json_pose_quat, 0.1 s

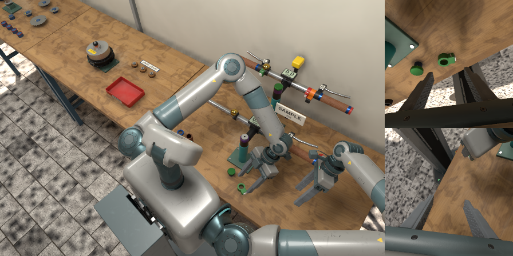R 412 -256 170, -47 19 -86, 83 44 -36, 71. L 347 -56 78, -48 19 -86, -39 -92 1, 72. Base. Camera -108 -372 1279, 34 47 -82, 73 -68 -9
{"right": {"position": [0.412, -0.256, 0.170], "rotation": [0.257, -0.529, -0.807, 0.053], "gripper": 0.071}, "left": {"position": [0.347, -0.056, 0.078], "rotation": [0.050, -0.945, 0.190, 0.263], "gripper": 0.072}, "base": [0.000, 0.000, 0.000]}

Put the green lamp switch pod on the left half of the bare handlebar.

{"left": {"position": [0.345, -0.055, 0.067], "rotation": [0.050, -0.943, 0.190, 0.267]}}
